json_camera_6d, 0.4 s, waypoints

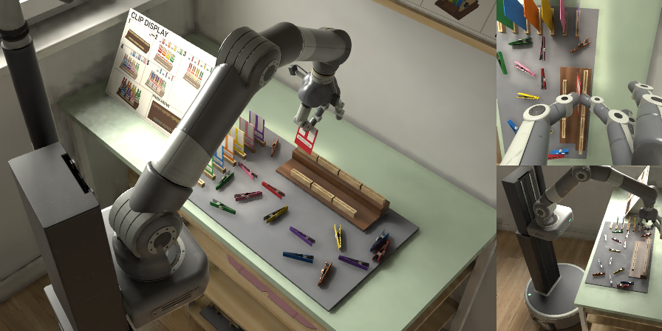R 171 -117 1808, -11 63 77, 71 -49 50, 0, tips 0 -11 175, 30 95 176, 0 9 178, -30 95 177. Base. Camera 1361, 0 -72 -69
{"arm": {"position": [0.171, -0.117, 1.808], "rotation": [-0.692, -0.601, 0.400, 0.714, -0.487, 0.503], "gripper": 0.000, "thumb": [0.000, -0.011, 0.175], "index": [0.030, 0.095, 0.176], "middle": [0.000, 0.009, 0.178], "ring": [-0.030, 0.095, 0.177]}, "base": [0.000, 0.000, 0.000]}

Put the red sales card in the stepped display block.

{"arm": {"position": [0.180, -0.121, 1.818], "rotation": [-0.688, -0.605, 0.401, 0.718, -0.484, 0.501], "gripper": 0.000, "thumb": [0.000, -0.004, 0.173], "index": [0.030, 0.094, 0.176], "middle": [0.000, -0.002, 0.173], "ring": [-0.030, 0.095, 0.177]}, "base": [0.000, 0.000, 0.000]}
